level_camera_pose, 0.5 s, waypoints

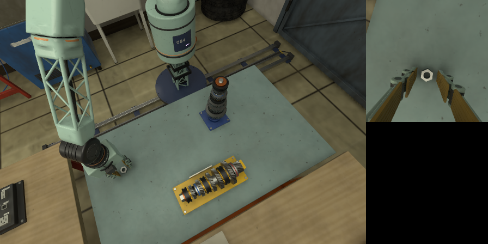R -356 849 170, 0 100 0, 74 0 67, 56. Camera 1618, -7 90 44, 100 7 0
R411712292500600500574500567056

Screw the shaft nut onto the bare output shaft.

R411712292500600500574500567018
